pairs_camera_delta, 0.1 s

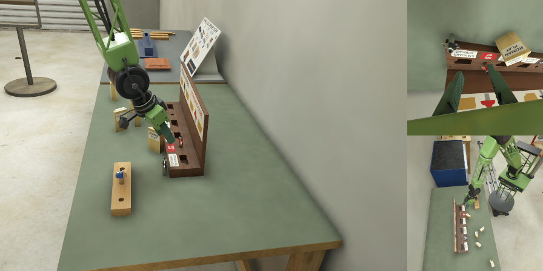R -114 5 973, 32 63 71, -62 -43 66, 50. Camera 601, 7 -87 -49

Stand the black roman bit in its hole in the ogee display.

position x=-10 y=+9 z=-21 rotation rx=-1.3 ry=+4.7 rz=+4.3
